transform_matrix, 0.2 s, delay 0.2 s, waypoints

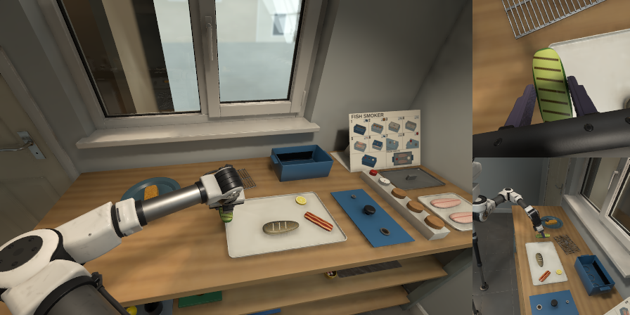R 710 68 93, 45 11 -89, 25 -97 0, 47. Base. Camera 258 5 609, 83 4 -56, 5 -100 0
matrix: 0.860 0.247 0.447 0.710 0.221 -0.969 0.111 0.068 0.461 0.004 -0.887 0.093; gripper: 0.047
base: 0.000 0.000 0.000

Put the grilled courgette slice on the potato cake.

matrix: 0.869 0.197 0.454 0.726 0.175 -0.980 0.089 0.122 0.463 0.002 -0.886 0.104; gripper: 0.046
